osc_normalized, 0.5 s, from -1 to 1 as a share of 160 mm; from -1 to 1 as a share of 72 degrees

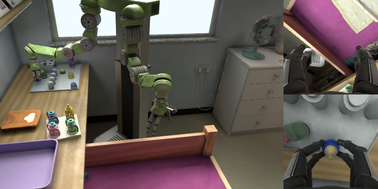R 368 -601 48, 0 0 -100, 44 90 0, 30, tips 19 -22 146, 18 24 146, -18 23 146, -18 -24 146. L 253 568 194, 0 0 -100, 99 13 0, 126, tips 18 74 147, 18 -74 147, -18 -74 147, -18 74 147. Base. Camera 1008 1120 977, -62 -56 -54, -68 73 3

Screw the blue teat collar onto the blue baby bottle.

[0.020, 0.062, 0.229, -0.001, 0.000, 0.032, 0.77, 0.000, 0.000, 0.000, 0.000, 0.000, 0.000, 0.000, 0.000, 0.000, 0.000, 0.000, 0.000, -0.002, -0.002, 0.002, 0.000, 0.000, 0.000, -1.00, 0.000, 0.000, 0.000, 0.000, 0.000, 0.000, 0.000, 0.000, 0.000, 0.000, 0.000, 0.000, 0.000, 0.000, 0.000]
